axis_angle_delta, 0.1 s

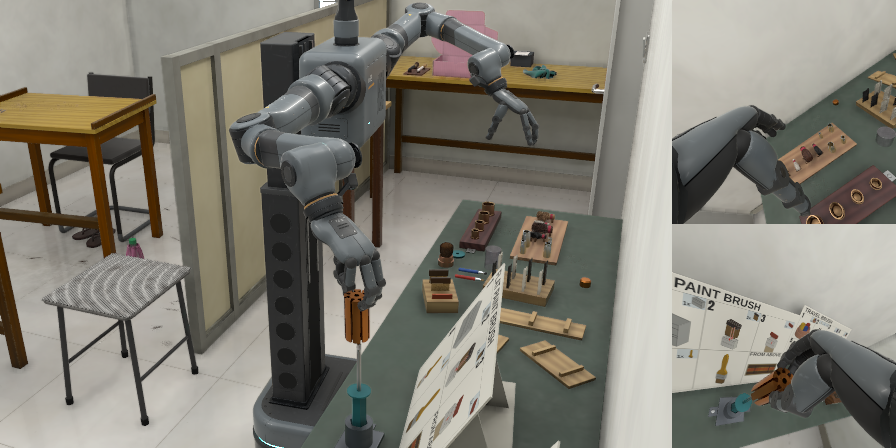R 305 -834 305, 2 0 -100, 81 -58 2, 34, tips 17 21 123, 26 71 124, 6 72 125, -14 42 57. L 472 192 284, -3 -16 -99, -98 18 0, 96, tips 17 13 122, 29 -106 123, 6 -107 125, -18 -107 121. Base. Camera 583 -1856 885, -27 88 -39, 96 29 -1

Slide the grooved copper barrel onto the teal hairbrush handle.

right position: 0.2 -0.1 -0.7; rotation: -0.98 0.20 0.00 0.7; gripper: 1.9; thumb: 0.1 1.3 -0.2; index: 0.0 -0.6 -0.1; middle: 0.0 -0.8 -0.2; ring: 0.0 -0.1 0.0
left position: 0.0 0.0 0.0
base: 0.0 0.0 0.0
